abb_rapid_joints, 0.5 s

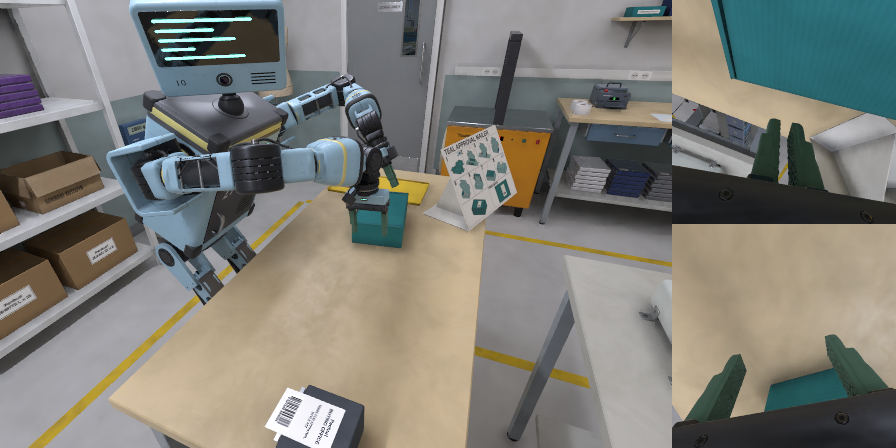R joints 132 10 -107 84 -79 75 -18, 539 -9 133, 9 0 -100, -100 1 -9, 78. L joints 145 54 -118 119 -103 56 72, 547 229 180, 50 -17 -85, 0 98 -19, 9. Torso joints 395. Base. Camera 782 -810 650, -34 79 -51, 92 39 -2
T_ROB_R: MoveAbsJ [132.3,10.3,-107.4,84.3,-78.9,75.4,-18.4], vmax, fine, tool0;
T_ROB_R: g_MoveTo 78.0;
T_ROB_L: MoveAbsJ [145.5,54.5,-118.2,118.5,-102.7,55.7,71.7], vmax, fine, tool0;
T_ROB_L: g_MoveTo 9.3;
Set_torso [394.7];
Set_base [0.0,0.0,0.0];

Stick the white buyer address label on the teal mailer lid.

T_ROB_R: MoveAbsJ [130.3,32.7,-107.1,100.9,-78.8,69.4,-14.0], vmax, fine, tool0;
T_ROB_R: g_MoveTo 73.0;
T_ROB_L: MoveAbsJ [145.5,54.7,-118.2,118.5,-102.7,55.6,71.5], vmax, fine, tool0;
T_ROB_L: g_MoveTo 9.6;
Set_base [-0.1,0.1,0.0];
